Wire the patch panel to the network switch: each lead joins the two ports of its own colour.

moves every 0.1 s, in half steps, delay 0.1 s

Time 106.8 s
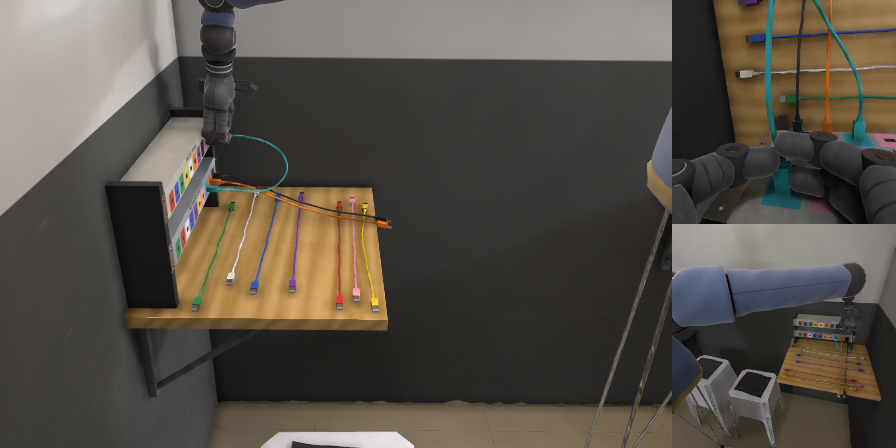C528 R428625597492598520487519403001t500485659i515502659m485514660e539512564

R505492493499488494500
R507492493499492494500
hold
hold
R499492492
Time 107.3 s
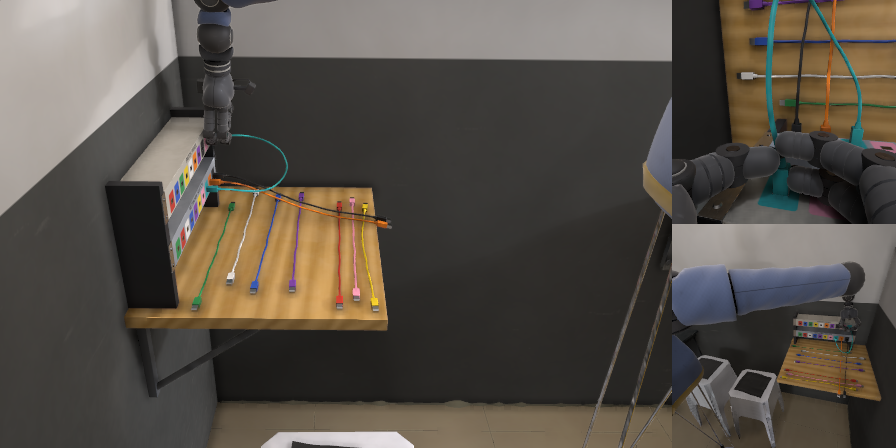C528 R428625597494598519494519402000t500485659i515502660m485513660e539511564

R497492492t500520487m500484491
Rt500514491i500494494m500490494
Rt500501497i500508498m500500497
Rt500492501i500517500m500508499
Rt500491501i500518500m500509499
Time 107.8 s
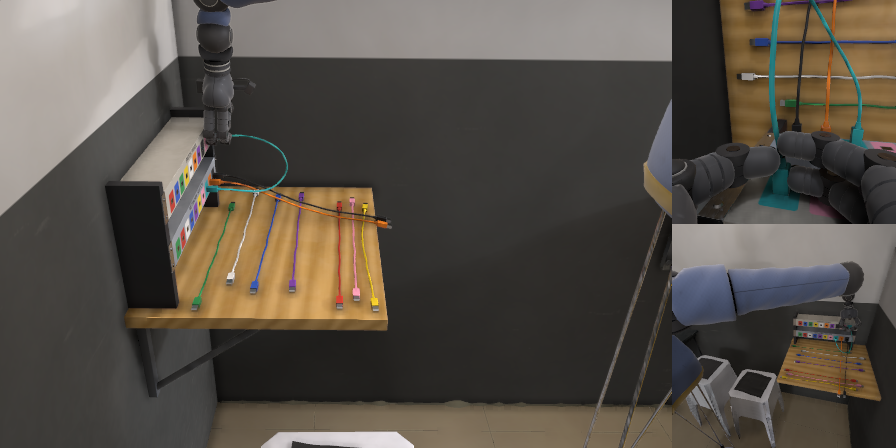C528 R429624597494598519494519402002t500485659i515505660m485514660e538511563

Rt500491501i500514501m500508500
R501496496t500494500i500506501m500504501
Rt500499499m500501501
Rt500501499
Ri500499500m500499500
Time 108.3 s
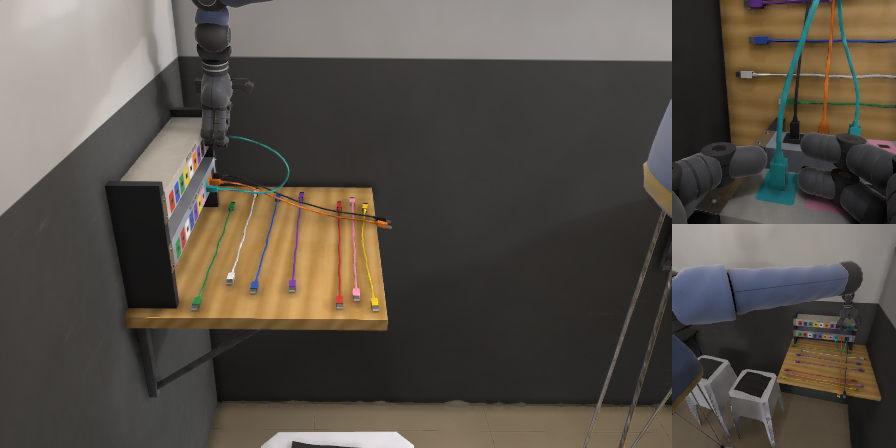C528 R428624596494598519495519402025t500475659i515523660m485523660e538511563

hold
Rt500501500
hold
hold
hold
R503496496
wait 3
R514474496
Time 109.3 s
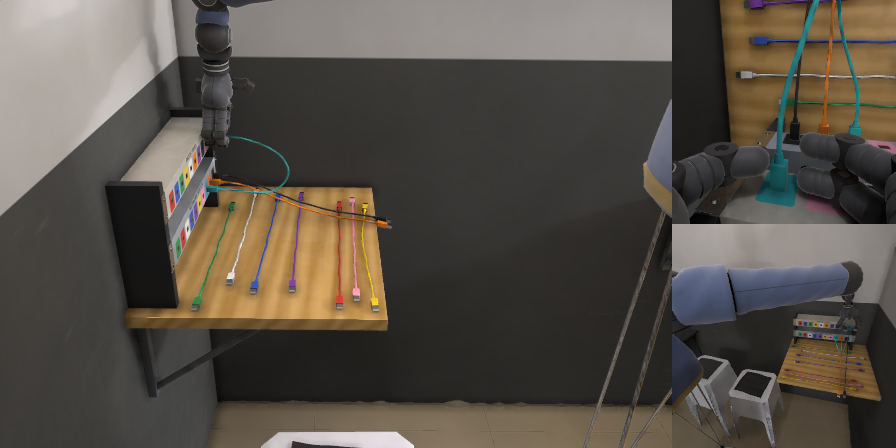C528 R428624596494598519495519402022t500477658i515522660m485522660e538511563

R525454493496496499500
R550440484485480494500
R575444471477464491500
R590462447476454489500
R593486424480450488500
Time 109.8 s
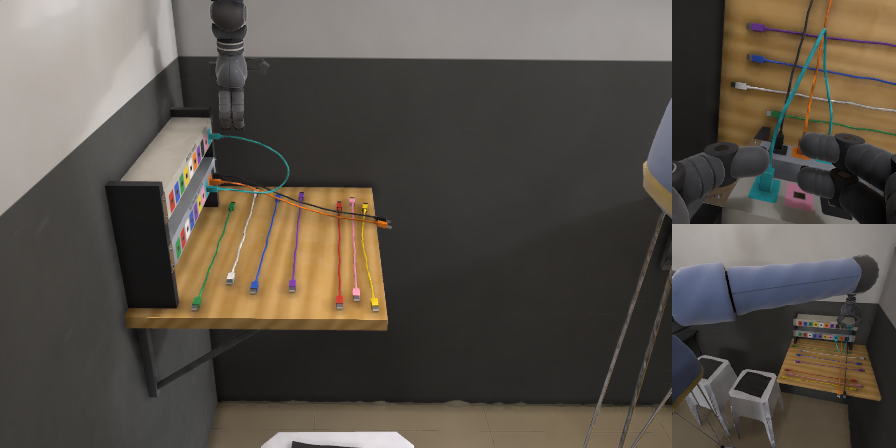C528 R442613590496600506518507402022t500477658i515522660m485522660e552505574

R587504407487452490500e544454527
R580512399493454495500e539454521
R583512391498454496500
R588516393498456498500
R582512399498458498500
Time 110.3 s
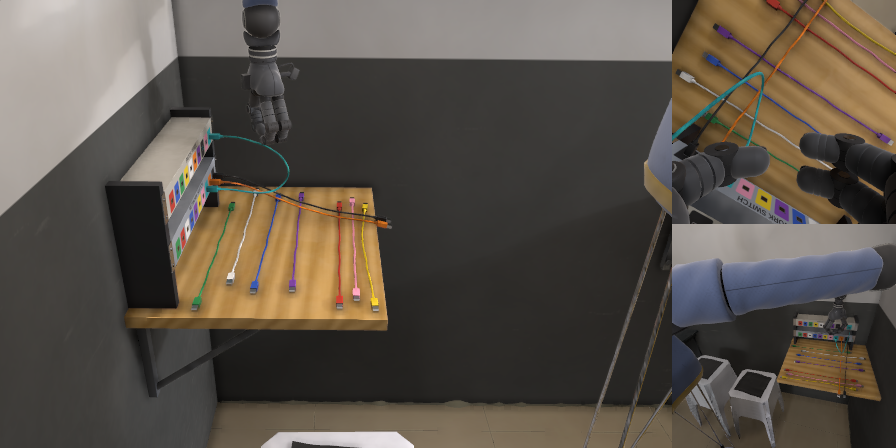C528 R464615564499600501557502418022t500477658i515522660m485522660e568499583

R582514399498458498500
R577514402498460498500e528504513
R571514407498462498500e521508509
R571522407498460496500e515520508
R573532406498458498500e508522503
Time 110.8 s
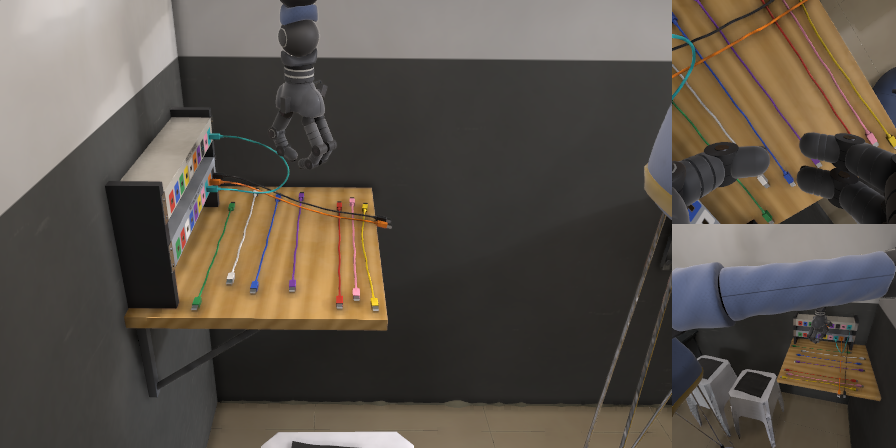C528 R484620540499600501583501444022t500477658i515522660m485522660e576501587

R573550408496458499500e507520505
R570566415496460499500e498524502
R563582426496462500500e494528497
R556592433494464501500
R553596439494466501500
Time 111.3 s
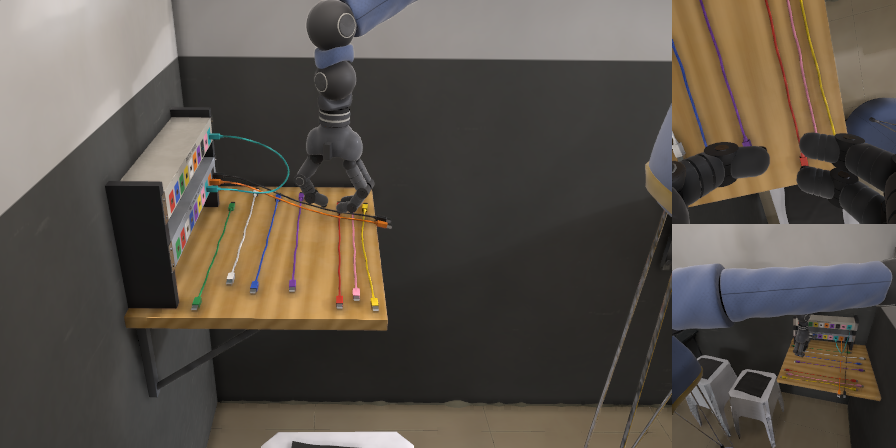C528 R501639519499600498597500477022t500477658i515522660m485522660e574508586

R551598441494466501500
R543592452496472500500
R532582464496480500500e478536487
R520568479496488500500e485528490
R509554489e487526490
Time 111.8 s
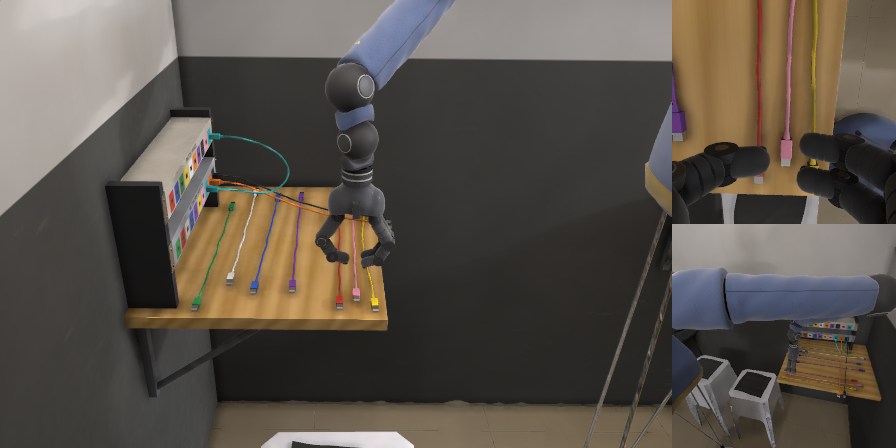C528 R511663508501600495600499499022t500477658i515522660m485522660e567517582

R506534497e493514495
R504512498500500502500e500510498
Re504504501
R502496498
hold
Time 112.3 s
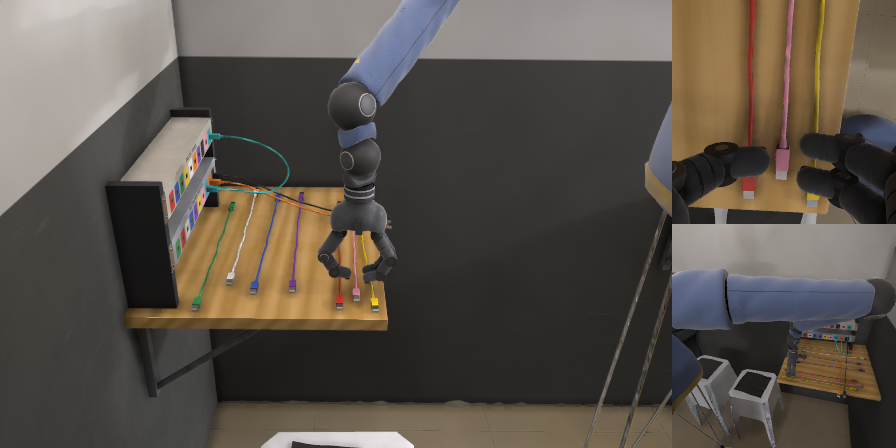C528 R511667507500600495600500500022t500477658i515522660m485522660e566519582

hold
hold
R498498500
hold
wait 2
R501506496
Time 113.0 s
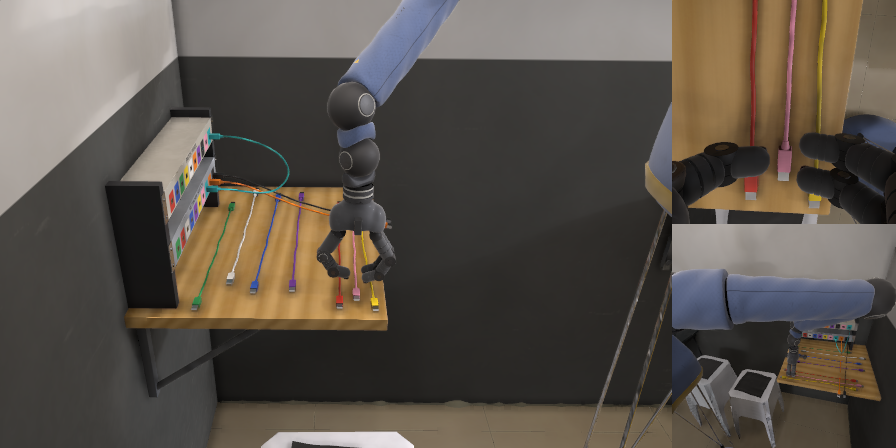C528 R511668508500600495600500500022t500477658i515522660m485522660e566519582

R501518496
R501524496
R503524496
R504522498
R502518498
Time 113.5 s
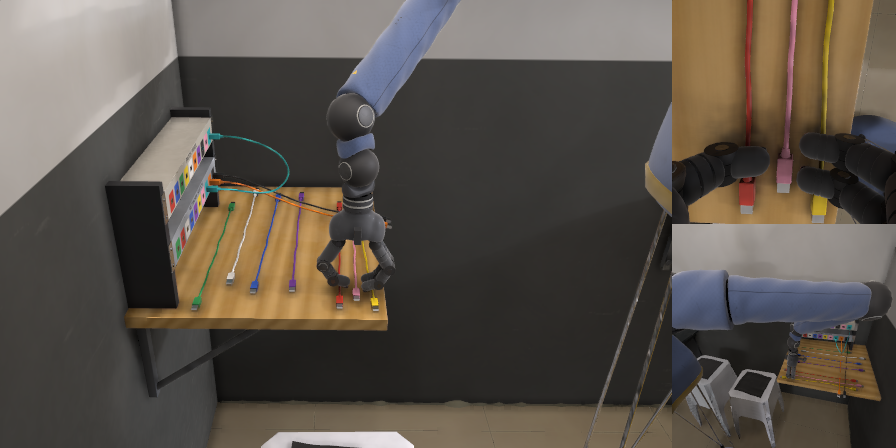C528 R511674507500600495600500500022t500477658i515522660m485522660e564523580

R502510498
hold
hold
Rt500504500i500496500m500496500
Ri500495500m500495500
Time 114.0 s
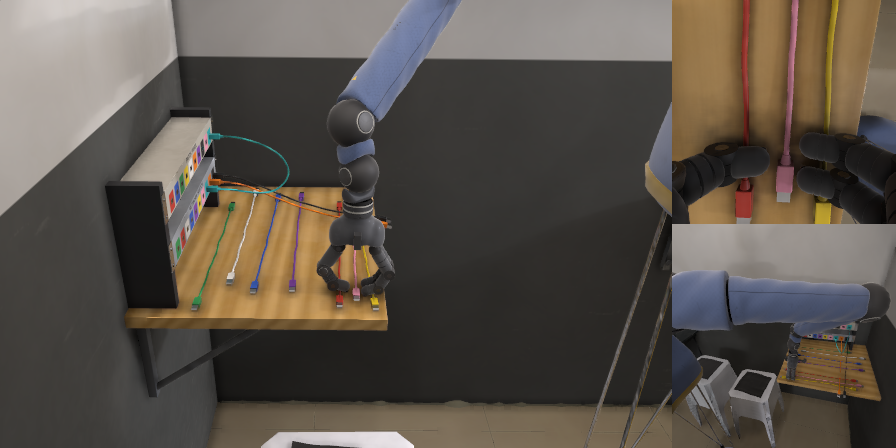C528 R511676507500600495600500500021t500477658i515521660m485521660e564523580

Rt500504500i500495500m500495500
Rt500503500i500495500m500495500
Rt500503500i500495500m500495500
Rt500503500i500495500m500495500
Rt500501500i500495500m500498500
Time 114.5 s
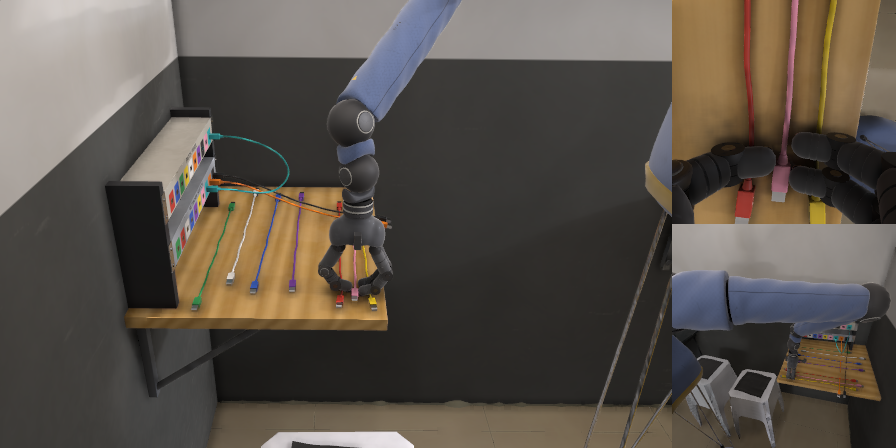C528 R511675507500600495600500500009t500482659i515514660m485514661e564523580

Rt500499500i500495500m500500499
Ri500495500
Ri500494500
Ri500494499
Ri500494499
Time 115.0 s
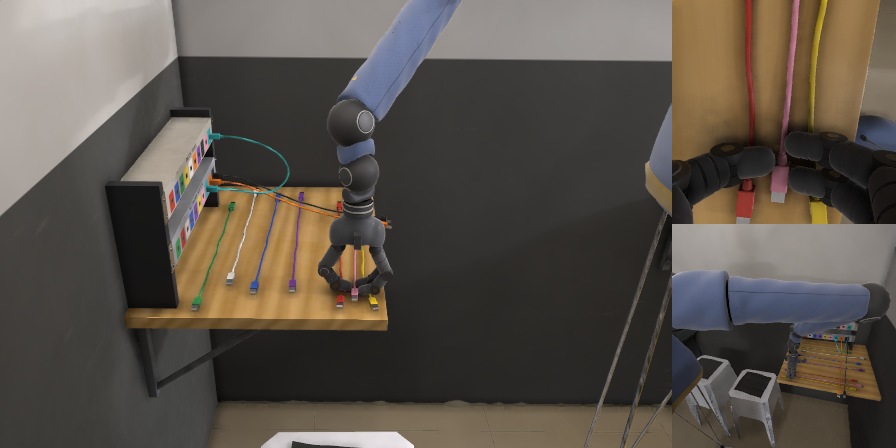C528 R511675507500600495600500500008t500481659i515508661m485515660e564523580

Rt500502500i500499499
Rt500505498i500498498m500498499
Rt500507497i500496497m500496498
Rt500508496i500495497m500494498
hold
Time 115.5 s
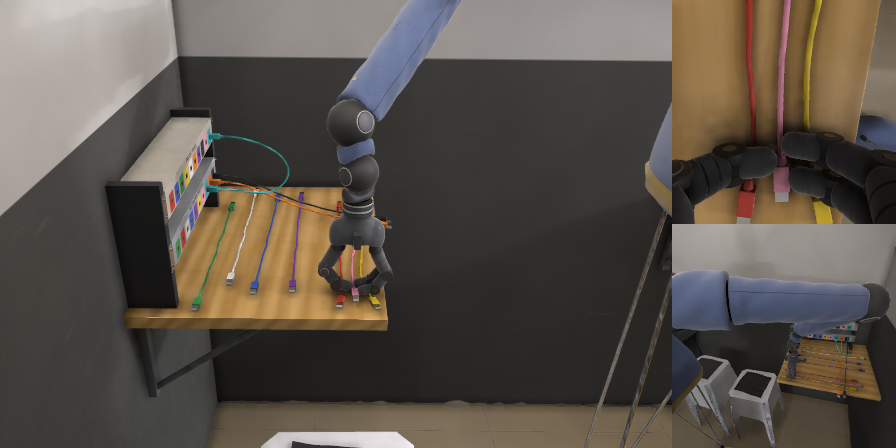C528 R511676507500600495600500500005t500483658i515507660m485514660e564523580

hold
Ri500495498
R502488498
R502470498
R502448498t500505498i500496498m500495498
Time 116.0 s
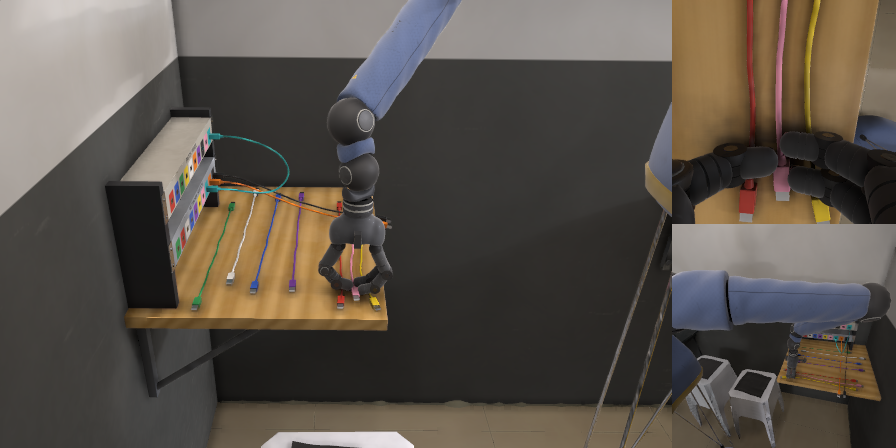C528 R511674507500600495600500500004t500483658i515506660m485514660e564523580

R502430498t500503499i500498499m500497499e518466514
R502414498t500504499m500496499e518460512
R502404498t500505498i500497499
R500392500t500506497i500496498m500495498
R500382504500504498500t500506497m500494498
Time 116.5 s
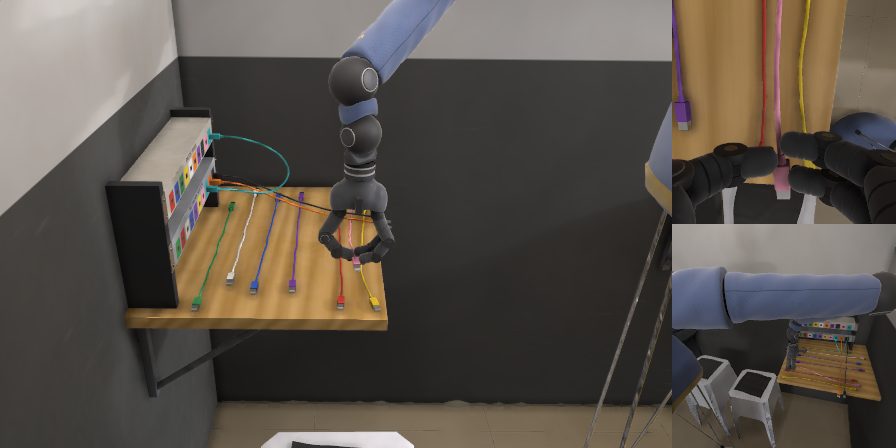C528 R511650507499600495600501500004t500483659i515506660m485514661e572512585

R497370510498512502500t500507496i500495497m500493497e551454524
R496364515499518508500t500508496i500494497
R493358523498524514500
R488356534494530521500
R484358546491536525500m500493497
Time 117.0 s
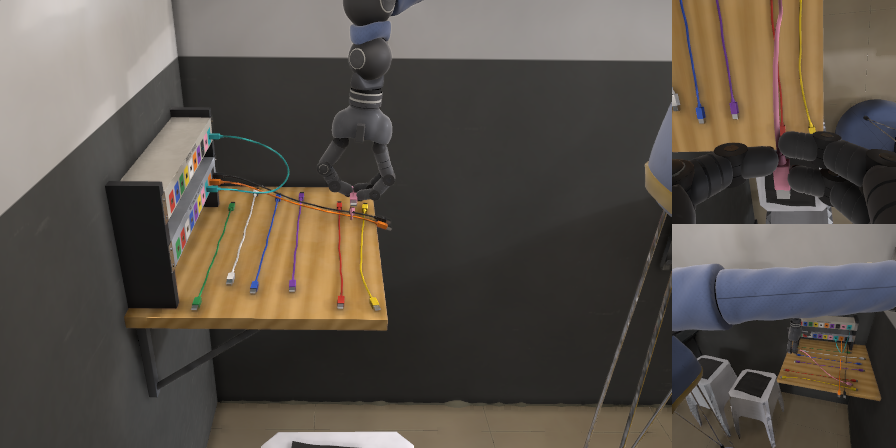C528 R508615513487599493598511482003t500484659i515505660m485514661e593503593

R483360557489540526500
R482370567487544522500
R478382571482546516500
R479398579481548512500
R480416585481552508500
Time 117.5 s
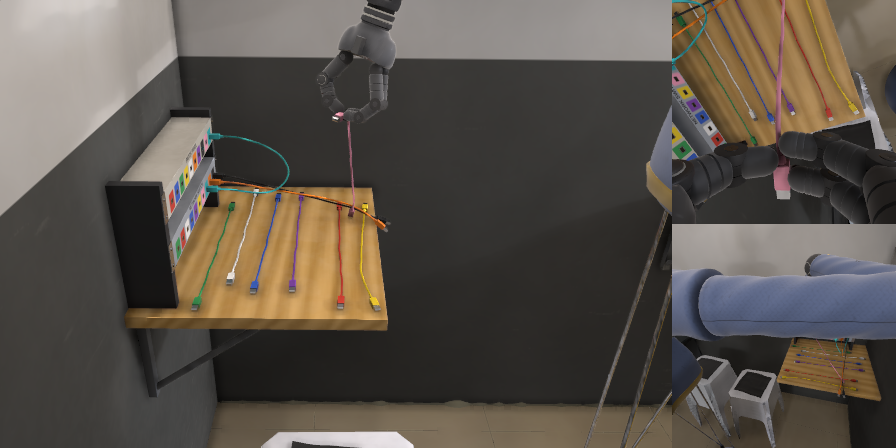C528 R502583531466594489579522443003t500484659i515505660m485514661e621505598

R484436585478554503500
R486448582478556501500
R489456572478556499500
R494462553477556497500
R502464530479556494500
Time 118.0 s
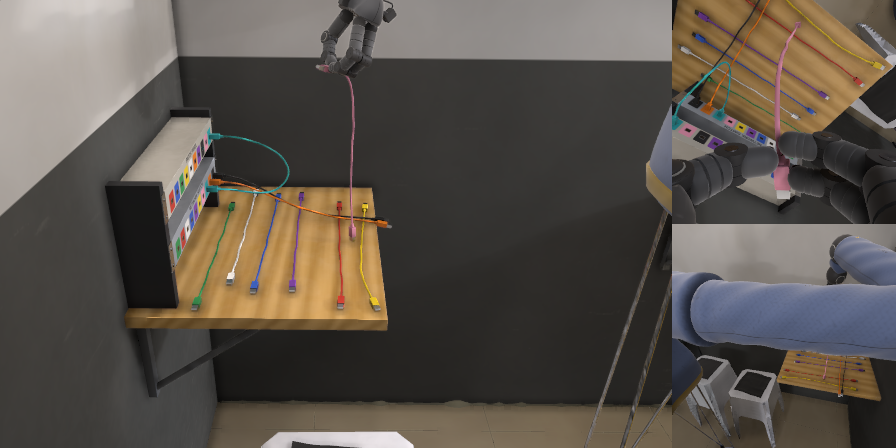C528 R498570552461591488540505408003t500484659i515505660m485514661e631506598

R511460509481554494500
R521462493481552496500
R530468484481548496500
R540478483483544494500
R547490488485538494500
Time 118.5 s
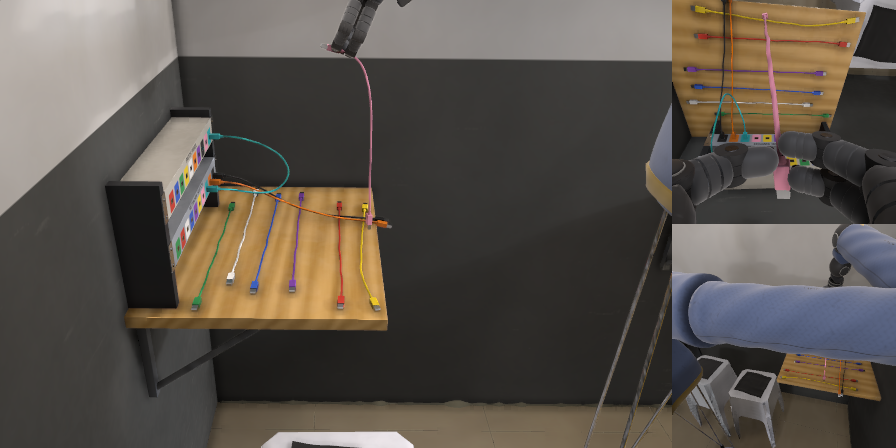C528 R504562552460591490494487401003t500484659i515505660m485514661e635507598

R550504498485532496500
R548514512488528497500e556526495
R537522522492520497500e548518496
R519532526496512497500t500506497i500496498m500494497e538502495
R493540523t500504498i500498499m500495498e516492498
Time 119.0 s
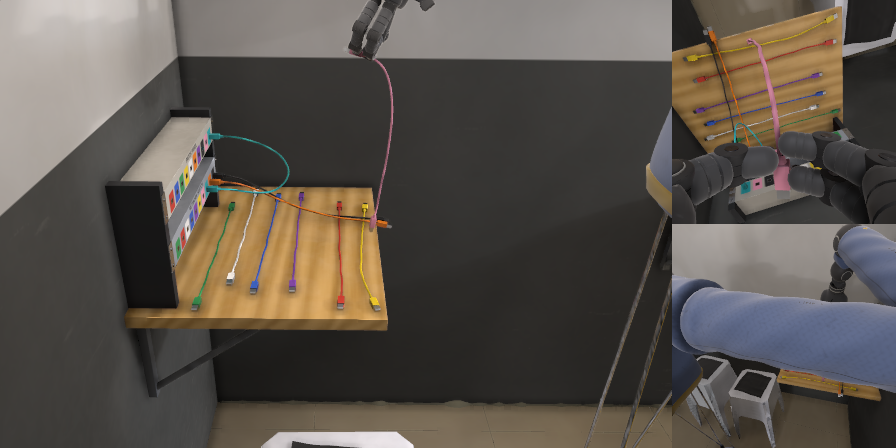C528 R514567556461592490472478407003t500484659i515505660m485514661e646510597

R464548519502498498500t500505498
R439558512504494498500t500506497i500497498m500494498
R418562508505492495500i500496497m500494497
R400564504505490495500t500507496i500495497m500493497
R381566500507488493500t500508496
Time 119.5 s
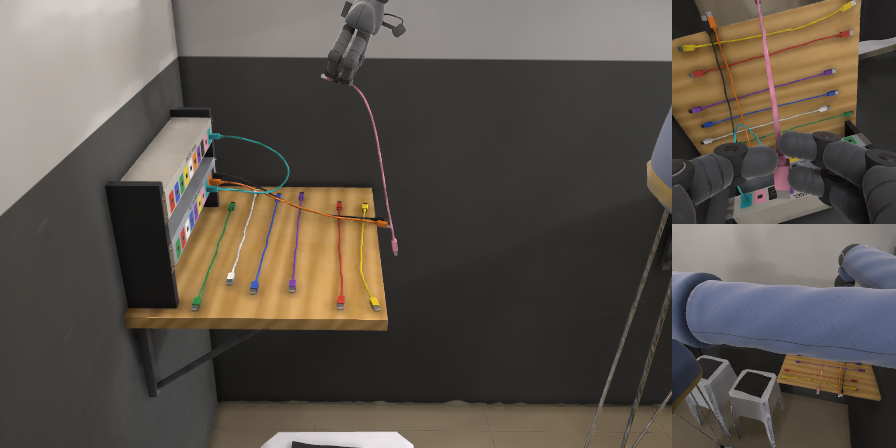C528 R496583560465593490476481405003t500484660i515505660m485514661e629506598

R373566501507488493500t500509495i500494497m500492496
R371564502507488493500
R374564505509488491500e349494470
R378566507509488489500e342498459
R382568510509488489500e347502452
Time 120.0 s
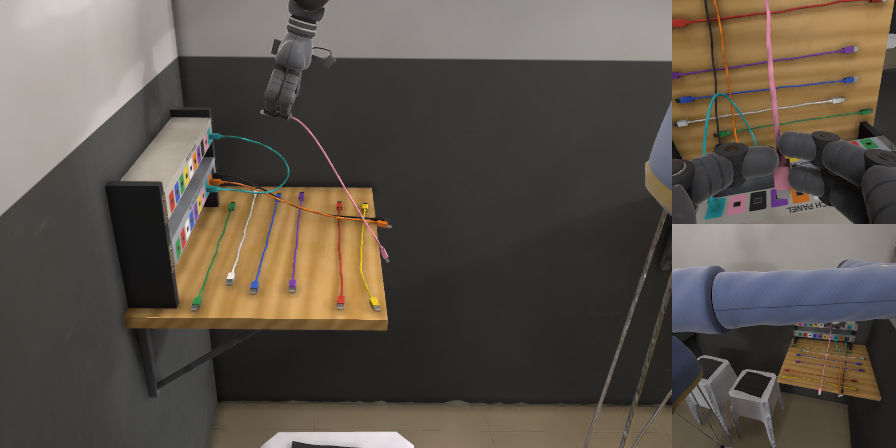C528 R462602562476597492485488402003t500484660i515504660m485514661e588504591

R395578511508486487500
R409586511508486485500
R425592509508488485500
R439596510508488487500
R455588508507488491500
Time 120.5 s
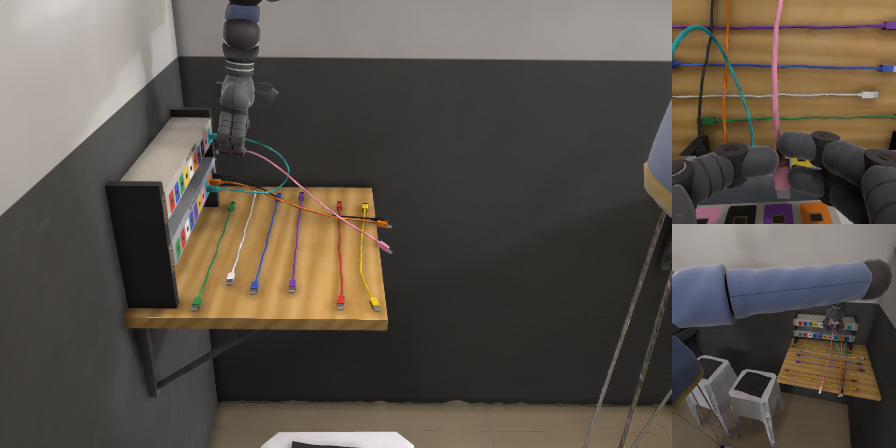C528 R439627566491599495496495400003t500484660i515504660m485514661e552510574

R468580506503488496500
R482564504504490500500e451534460
R494552503502492500500e466528468
R498540498502494502500
R500536496500494502500t500508496i500496497
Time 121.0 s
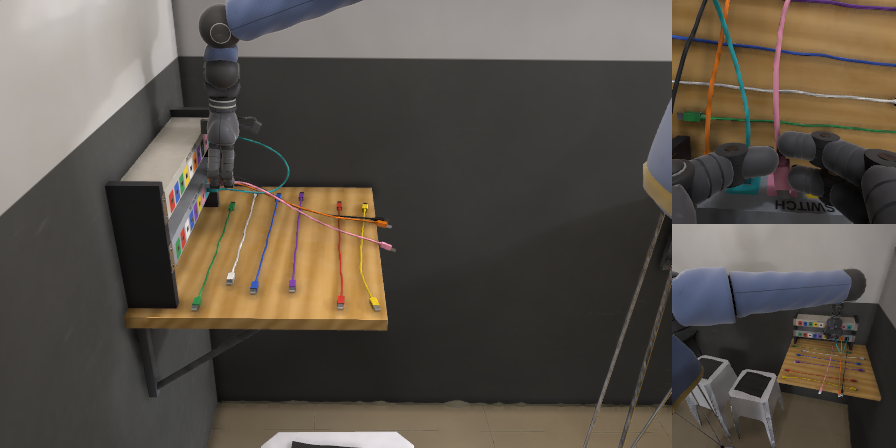C528 R433644567494600496505496400003t500484660i515504660m485514661e541517565

R501528494t500506497i500497498m500494497
R501516496500498500500t500505497i500498498
R502506498502498500500
Rm500495498
hold
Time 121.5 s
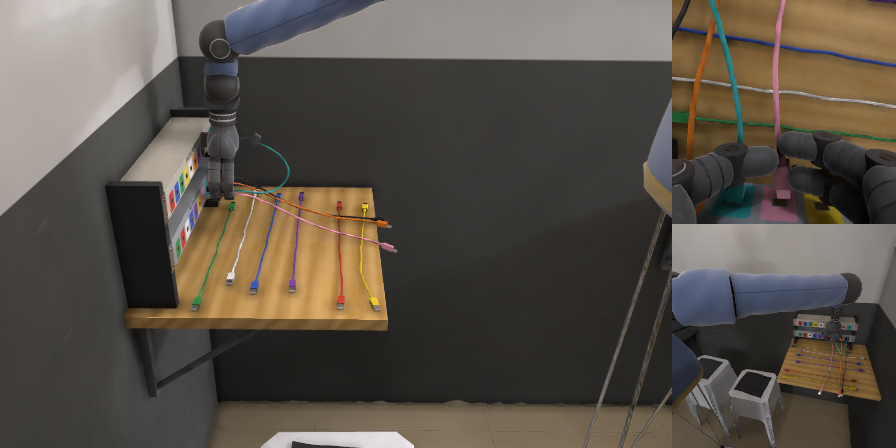C528 R433649567494600496507497400003t500484660i515505660m485514661e540520564

hold
hold
hold
R504494498
hold
hold
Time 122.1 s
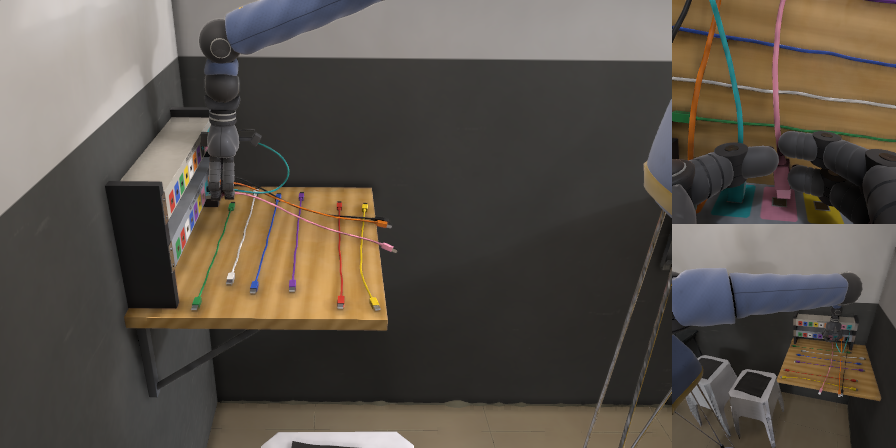C528 R433649567494600496507497400003t500484660i515505660m485514661e540520564

hold
R501500496509506511500
R498502496517512520500
R498498498514508516500i500497498
R494496497505504507500t500506497i500496498m500494497
R494496497
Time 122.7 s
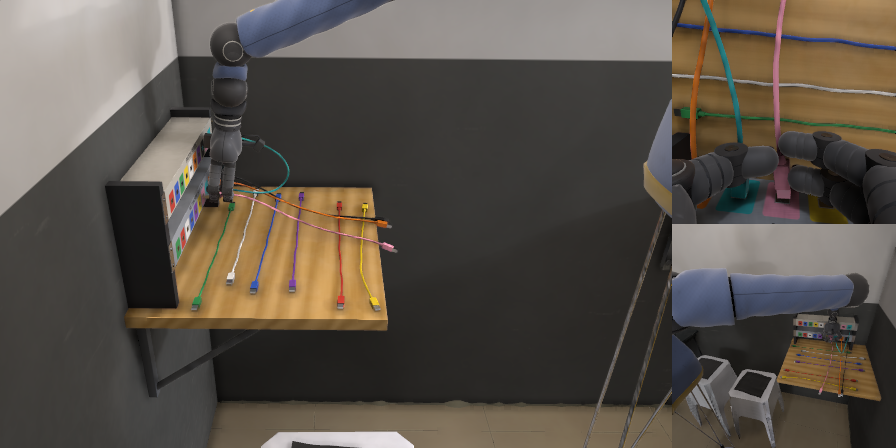C528 R432650567485599505502506400003t500484660i515505660m485514661e545520568

R496498499500504500500
R498496496500510500500
R497496490500516502500
R497496490500514502500
R495496491500510500500t500507496i500496498m500493497
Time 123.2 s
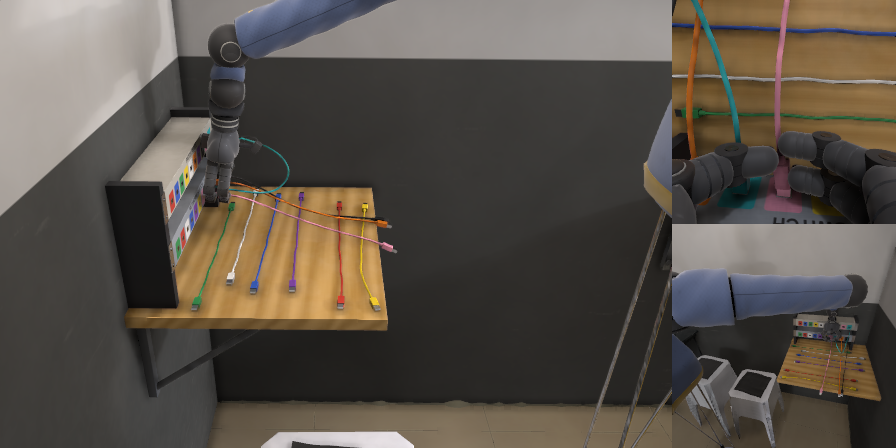C528 R431650566485599506493505400003t500484660i515505660m485514661e544521567

R495496493500506500500i500495497
Rt500508495m500492496
Rt500509495i500494497
hold
hold
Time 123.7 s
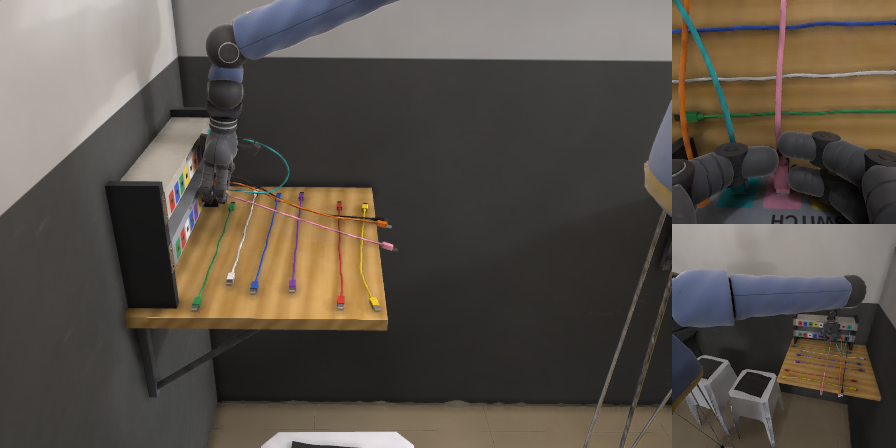C528 R430650566485599507489505401003t500484660i515504660m485514661e544521567

hold
hold
hold
hold
hold
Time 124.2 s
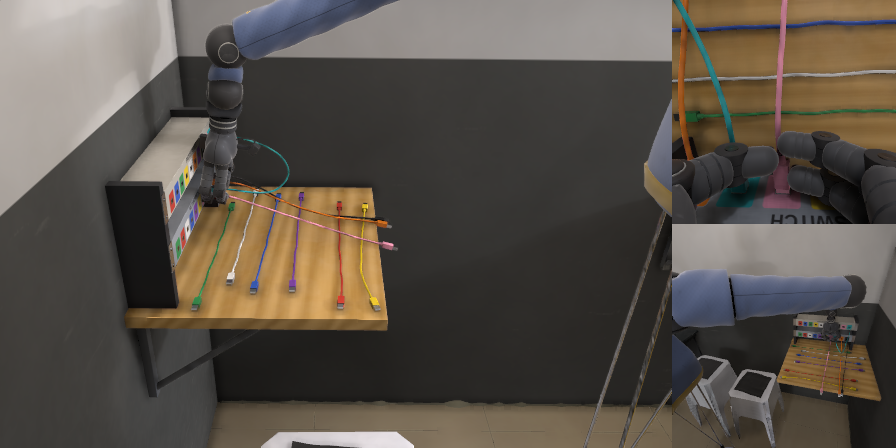C528 R430650565485599507489505401003t500484660i515504660m485514661e544521567

hold
R498496496502494500500t500511494i500493496m500490495
R494496497502488500500t500516490i500489493m500486493
R488496497502486502500t500520486i500485490m500483490
R481496496502486504500m500482490
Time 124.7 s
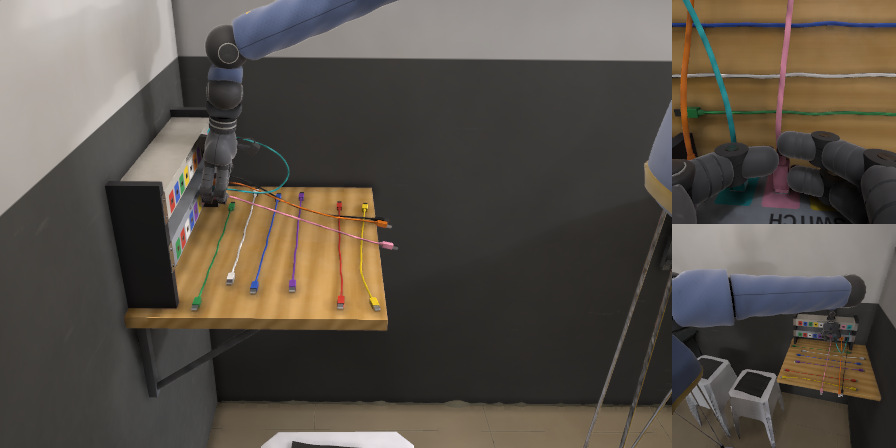C528 R429650566484598507495507400002t500484660i515504660m485514661e543521566

R475496495501490508500t500521486
R471498495501496508500
R477498493501502506500
R479496491500508502500
R483496490498512498500
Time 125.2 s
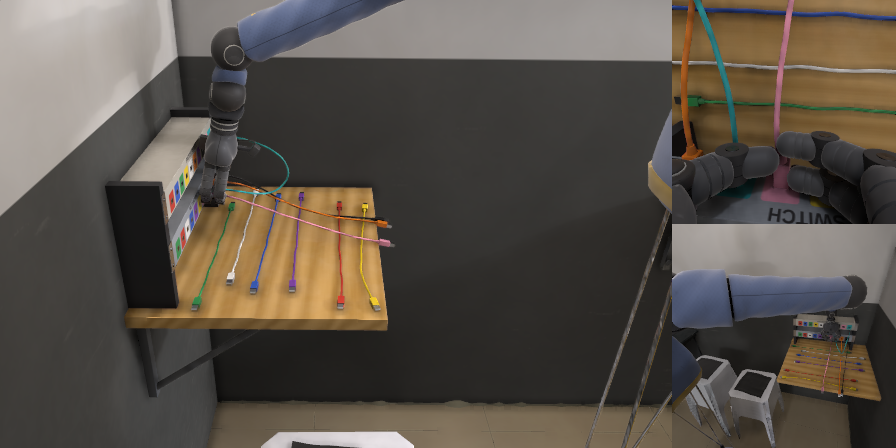C528 R428650566480598509495508400002t500484659i515503660m485514661e544522567

R491494491498510496500
R497494492499500494500e482494484
R501494494499490494500
R503494494499490494500
R505494493
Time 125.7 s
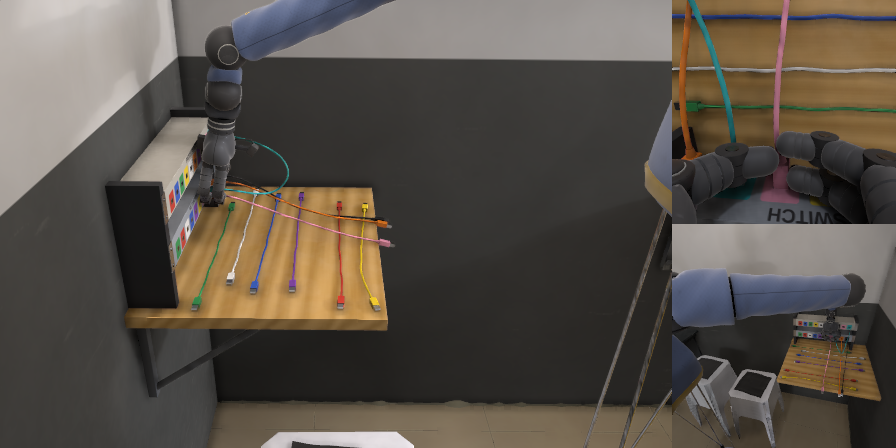C528 R428650566483598508495507400001t500484660i515503660m485513661e542520566

R505494493
R503494494500498498500
Ri500485490
hold
Rm500482490
hold
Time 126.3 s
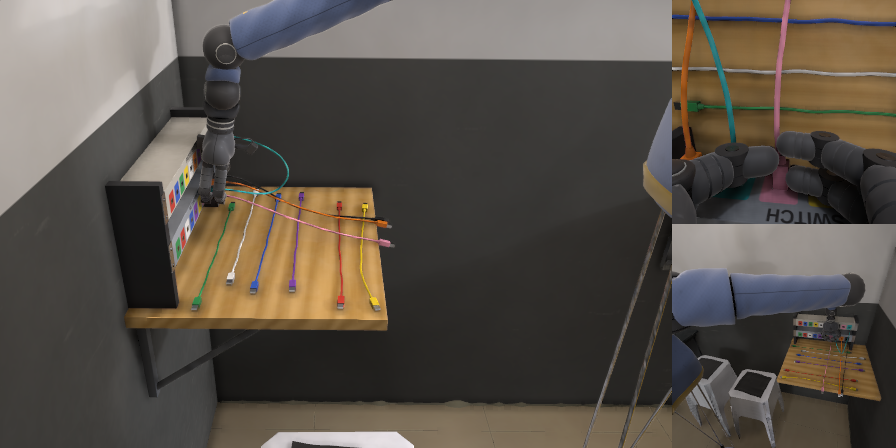C528 R428650566485598508496507400001t500484660i515503660m485513661e542520566

R501494494
R499494494m500483490
Rt500515490i500493493m500489492
Rt500503497i500507498m500500497
Rt500494498i500517500m500508499
Rt500492499i500517500m500510500
R500494496t500492499i500514501m500509500
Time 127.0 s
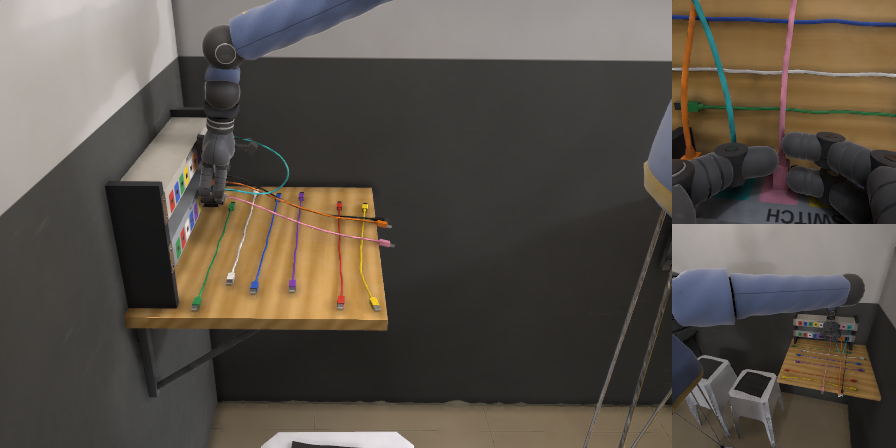C528 R428650566485599508496507400006t500483659i515510659m485514660e542520565

Rt500495500i500506500m500504500
Rt500499500i500501500
Rt500501500
hold
hold
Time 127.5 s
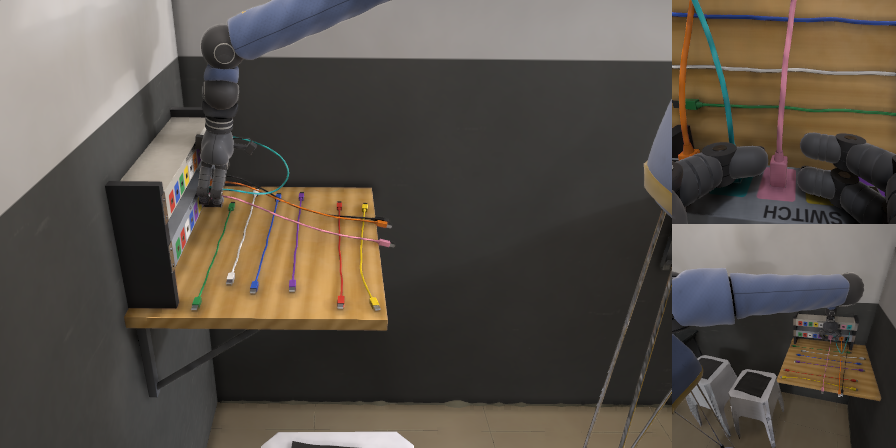C528 R428650565485599508497507400023t500476658i515522660m485522660e541520565

hold
R510478497500498500500
R522458497500492500500
R542442497500472498500
R562440496499450494500
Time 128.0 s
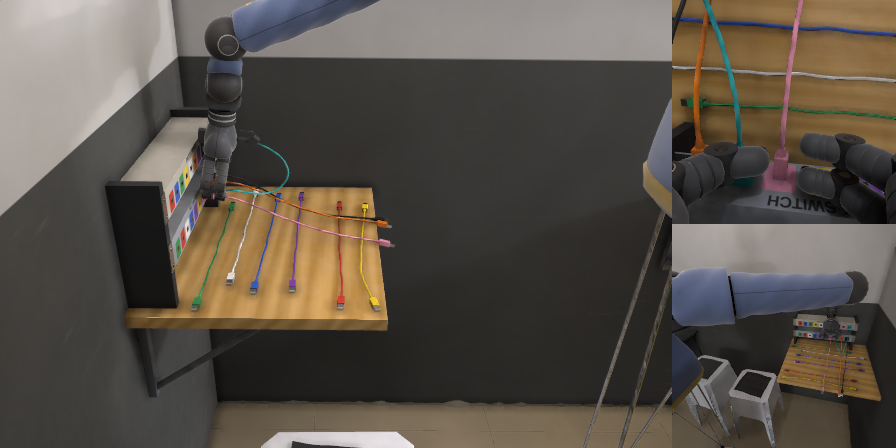C528 R432643565485599507506507400023t500477658i515522660m485522660e547516570

R574446493497430492500
R578458493497418490500
R580466492499412490500e540470527
R577468491501410490500e535468520
R579468490503410492500e537472522
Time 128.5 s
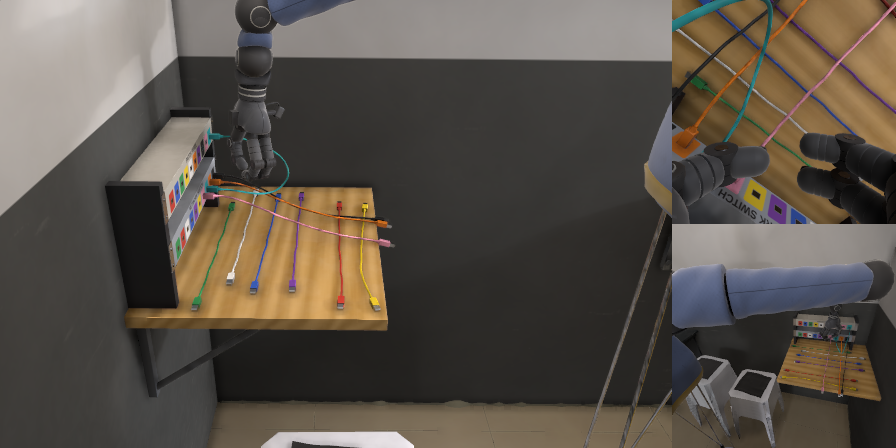C528 R452632564490599497571505430023t500477658i515522660m485522660e562506580

R582468492503410492500e536476518
R584474492505412491500e537480520
R584482492507412493500e539484519
R585494490507412495500
R589504489508410497500
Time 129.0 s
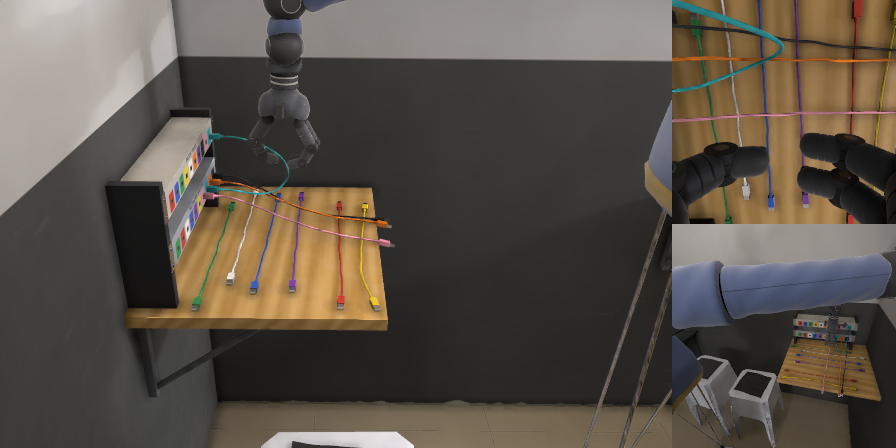C528 R474628562497600498600503505023t500477658i515522660m485522660e575501587

R594516491506412501500
R598528490506412503500
R600544490505414507500
R600558490503418510500
R598568490499422510500
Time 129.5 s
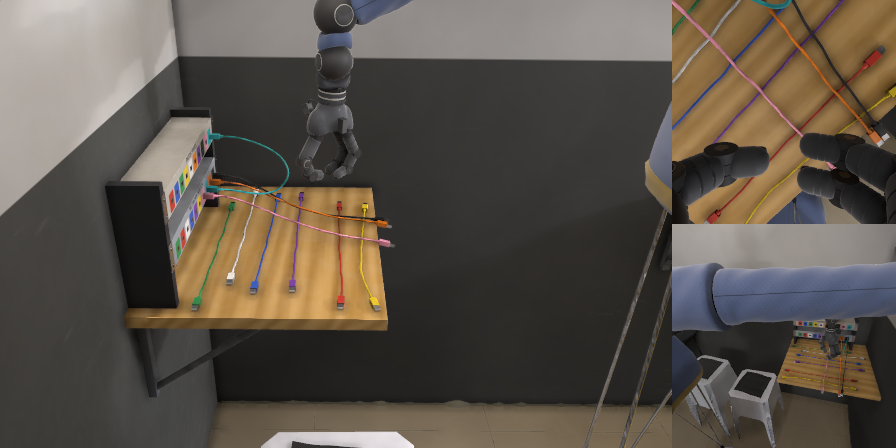C528 R499638560492600500566505575023t500477658i515522660m485522660e598505594

R594574491497426508500
R590576491497432508500
R584574492495436509500
R568570494495448509500
R546564496495464507500
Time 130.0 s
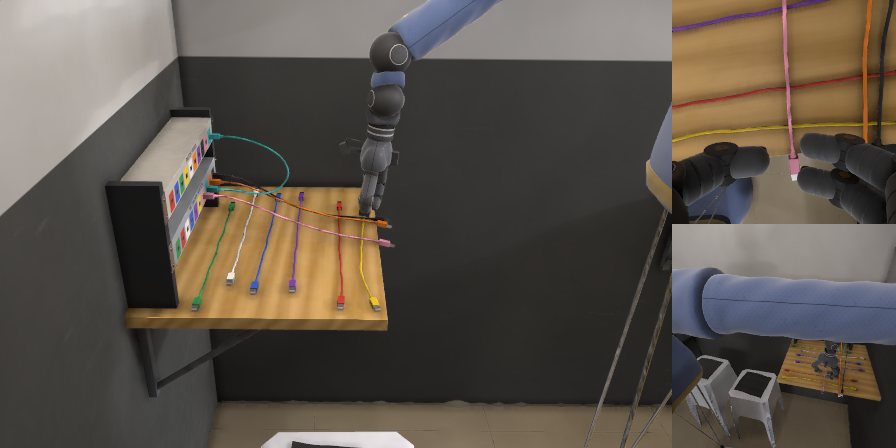C528 R521658558486599491510511599023t500477658i515522660m485522660e616510597

R526556497496482502500
R512546499
R502524498500498502500
hold
hold
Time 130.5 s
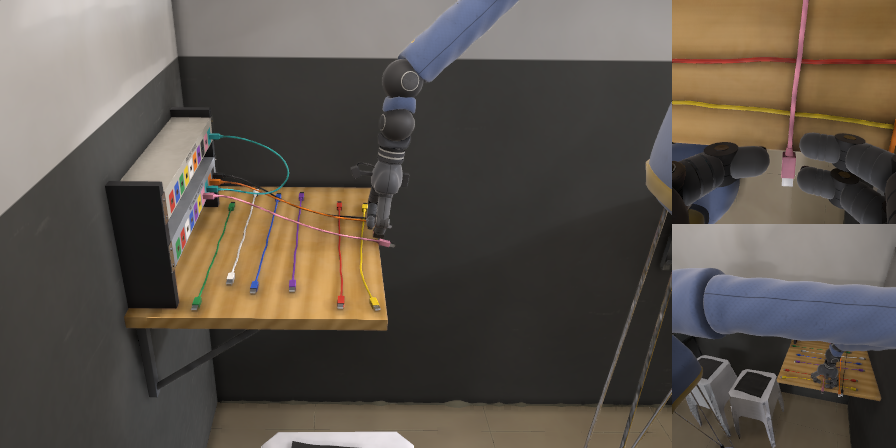C528 R524668557486598488501512599023t500477658i515522660m485522660e614512597

hold
R504508500495502505500
R502518500491504509500
R504524501491506511500
R504522500493504509500
